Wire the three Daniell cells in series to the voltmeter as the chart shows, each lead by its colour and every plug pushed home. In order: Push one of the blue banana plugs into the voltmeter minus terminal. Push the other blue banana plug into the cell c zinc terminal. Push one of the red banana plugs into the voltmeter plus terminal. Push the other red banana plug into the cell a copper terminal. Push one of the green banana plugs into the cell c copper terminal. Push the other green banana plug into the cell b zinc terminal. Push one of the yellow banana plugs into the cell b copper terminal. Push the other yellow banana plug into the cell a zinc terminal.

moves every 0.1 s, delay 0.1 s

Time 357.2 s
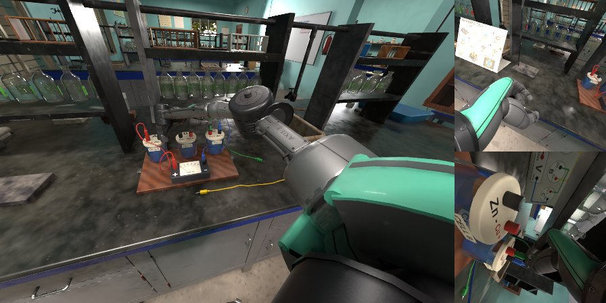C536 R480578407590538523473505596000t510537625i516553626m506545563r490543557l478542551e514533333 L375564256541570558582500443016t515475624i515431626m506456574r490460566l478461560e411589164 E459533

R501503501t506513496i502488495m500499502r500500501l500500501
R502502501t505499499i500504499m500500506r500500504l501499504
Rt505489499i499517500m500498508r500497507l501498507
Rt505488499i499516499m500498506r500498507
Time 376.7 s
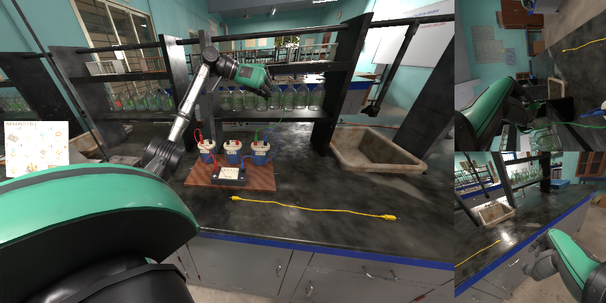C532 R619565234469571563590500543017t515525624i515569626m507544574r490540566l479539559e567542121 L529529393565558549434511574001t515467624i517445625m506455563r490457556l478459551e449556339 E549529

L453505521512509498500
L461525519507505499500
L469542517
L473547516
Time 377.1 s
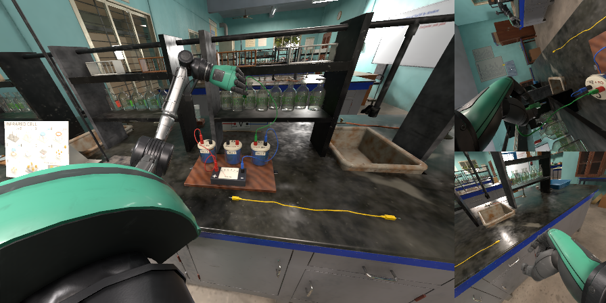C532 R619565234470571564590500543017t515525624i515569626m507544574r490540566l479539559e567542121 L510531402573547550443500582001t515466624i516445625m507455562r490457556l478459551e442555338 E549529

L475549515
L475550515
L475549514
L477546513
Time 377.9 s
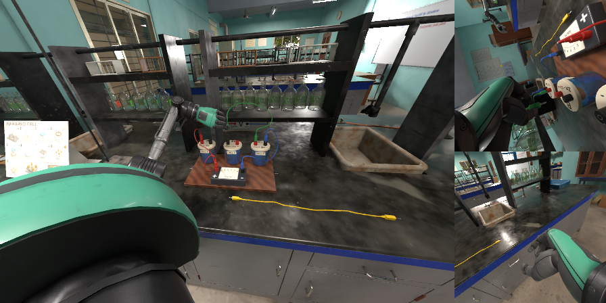C532 R619565234470571563590500543017t515525624i515569626m507544574r490540566l479539559e567542121 L492568412573547550443500582001t515466624i516445625m507455562r490457556l478459551e436566333 E549529

L500513500t501492498i501508497r500500499l500499500
Lt501493498i500507498m500500501r500501500
Ll501500501
Li501507498r500500501
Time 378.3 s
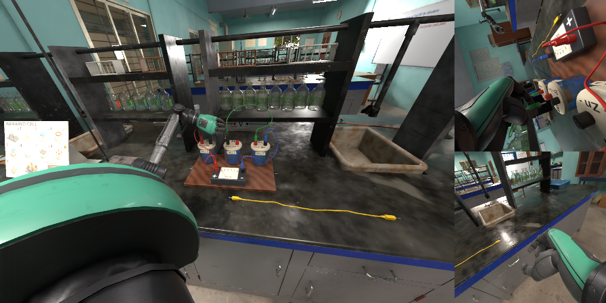C532 R619565234470571563590500543017t515525624i515569626m507544574r490540566l479539559e567542121 L491574413573547550443500582002t515467624i516444625m507455563r490457556l478458551e436569332 E549529

Lt501493498m500500501
hold
hold
hold
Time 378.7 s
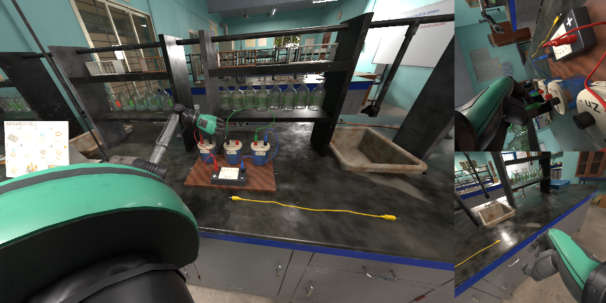C532 R619565234470571563590500543017t515525624i515569626m507544574r490540566l479539559e567542121 L491574413572547550443500582002t515467624i516444626m507455564r490457557l479458552e436568332 E549529

hold
hold
hold
hold
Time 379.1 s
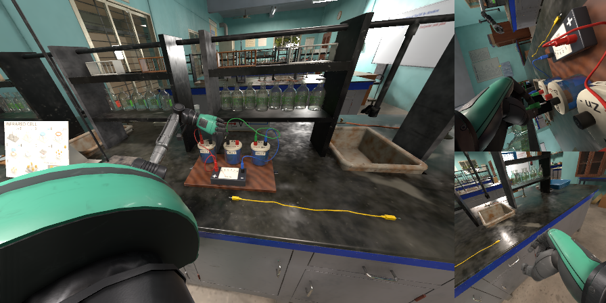C532 R619565234470571563590500543017t515525624i515569626m507544574r490540566l479539559e567542121 L491574413572547550443500582002t515467624i516444626m507455564r490457557l479458552e436568332 E549529

hold
hold
hold
hold
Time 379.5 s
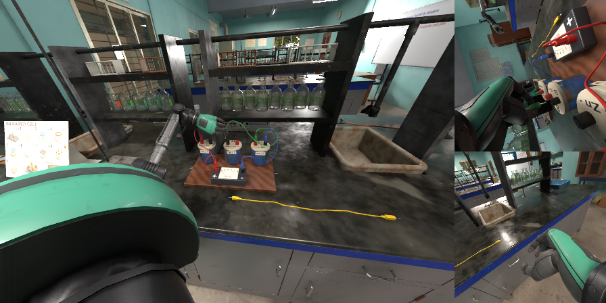C532 R619565234470571563590500543017t515525624i515569626m507544574r490540566l479539559e567542121 L491574413572547550443500582002t515467624i516444626m507455564r490457557l479458552e436568332 E549529

hold
hold
hold
L500502501502500496500
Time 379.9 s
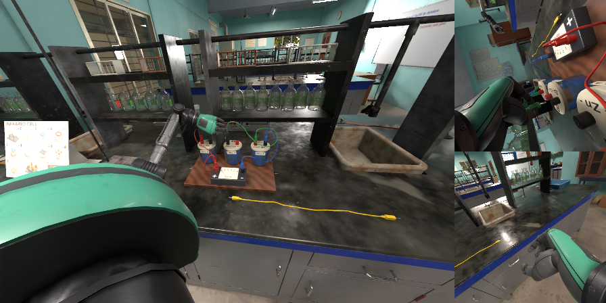C532 R619565234470571563590500543017t515525624i515569626m507544574r490540566l479539559e567542121 L491574413572547550443500582002t515467624i516444626m507455564r490457557l479458552e436568332 E549529

L500504502503500493500
L501506503503500492500
L501505503502500493500
L501504502502500495500
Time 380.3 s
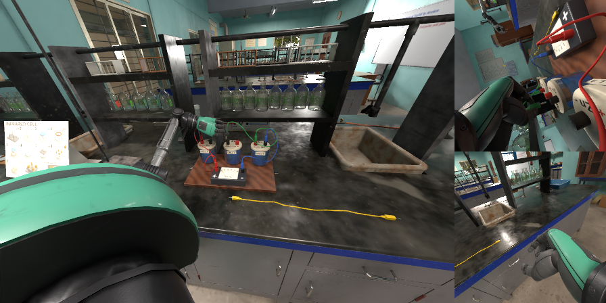C532 R619565234470571563590500543017t515525624i515569626m507544574r490540566l479539559e567542121 L492575414576539552443502582002t515467624i516444626m507455564r490457557l479458552e437571331 E549529

L501502501501500496500
hold
hold
L500499500501500500500
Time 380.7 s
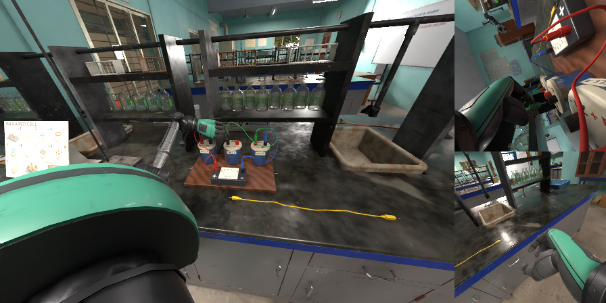C532 R619565234470571563590500543017t515525624i515569626m507544574r490540566l479539559e567542121 L492576414578535552443504582002t515467624i516444626m507455564r490457557l479458552e438572331 E549529

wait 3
L500501500
L499502500
L499504500
L499504500
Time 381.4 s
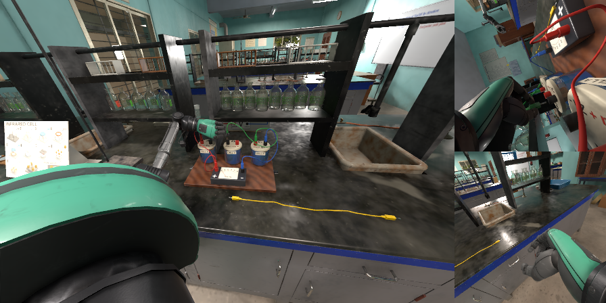C532 R619565234470571563590500543017t515525624i515569626m507544574r490540566l479539559e567542121 L492576414578535552443503582002t515467624i516444626m507455564r490457557l479458552e438572331 E549529

L500504500
L500504500
hold
L500503500
